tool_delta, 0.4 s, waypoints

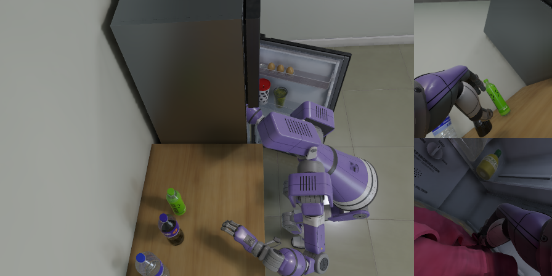R -176 1640 1443, -53 70 48, -52 -71 47, 0, tips 15 39 125, 21 51 126, 9 53 127, -13 47 122. L -71 1411 474, -66 57 49, 46 82 -34, 45, tips 15 -17 124, 21 -77 125, 4 -77 125, -12 -78 122. Camera 2410, -10 83 56, 99 12 0

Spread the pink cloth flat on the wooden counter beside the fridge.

R465449447500501499500t507545473i497473485m495485491r500500500 L500500500500500500501t500500500i500500500m500500500r500500500
